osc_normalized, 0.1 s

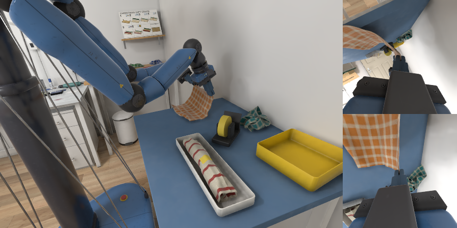R 617 24 129, 39 9 -91, 89 20 40, 2. L 617 252 125, 32 -88 -34, 79 6 61, 2. Base. Camera 275 -688 397, 18 89 -42, 97 -24 -10

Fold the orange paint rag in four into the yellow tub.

[0.000, 0.000, -0.003, 0.000, 0.000, 0.000, 1.00, 0.000, 0.000, 0.000, 0.000, 0.000, 0.000, 1.00, 0.000, 0.000, 0.000]
